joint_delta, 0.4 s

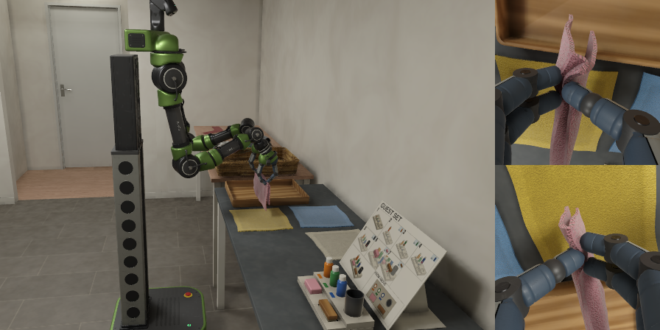R joints -18 5 110 -15 -77 -158, 527 -104 1001, 0 0 -100, -100 9 0, 0, tips 0 -3 141, 12 11 145, -12 11 144. L joints -20 5 110 -16 -77 -157, 526 95 1003, 0 0 -100, 100 9 0, 0, tips 0 -4 141, 12 -21 146, -12 -20 146. Torso joints 748. Base. Camera 123 -1981 1632, 16 95 -28, 99 -15 3

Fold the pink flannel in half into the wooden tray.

R501499501501500499500t500512494i500487495m500490496 L499500500499499500500t500489494i500514495m500514495 B501608507
